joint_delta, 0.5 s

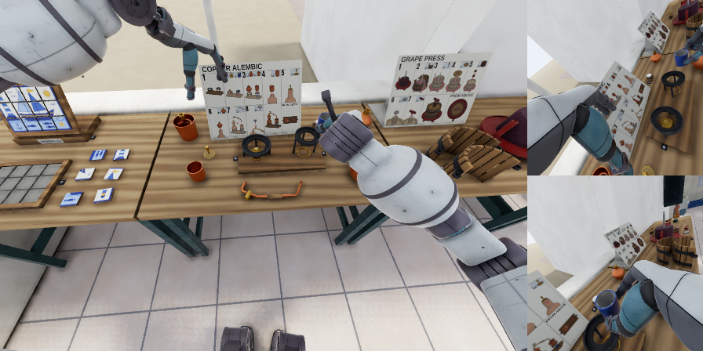R joints 60 40 -46 127 2 -97 126, 722 -163 200, 64 33 -70, 46 -89 0, 22, tips 21 29 153, 22 86 155, 9 55 79. L joints 106 58 -72 106 79 -66 16, 755 233 307, -1 0 -100, -85 52 1, 112, tips 22 8 154, 33 -124 155, 9 -124 154. Torso joints 457. Base. Head 5 55. Camera 200 6 624, 58 5 -82, 9 -100 0

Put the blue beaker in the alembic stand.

R428436420496341384606485t501510498i502490498m500500500 L438516502361610567222499t500500500i500499500m500500500 B500500500
